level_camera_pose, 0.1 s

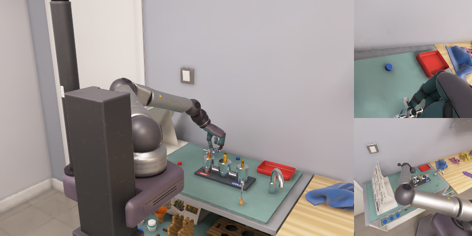R 179 624 1416, 0 100 0, 100 0 -4, 9, tips 15 29 124, 15 61 126, 7 45 65, -10 42 58, -21 41 53. Base. Camera 724, 0 32 95, 100 1 0
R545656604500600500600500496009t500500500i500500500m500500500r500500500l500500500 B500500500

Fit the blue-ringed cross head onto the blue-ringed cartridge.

R552647590500600500600500502000t501513496i502487496m500500498r500501498l500501499
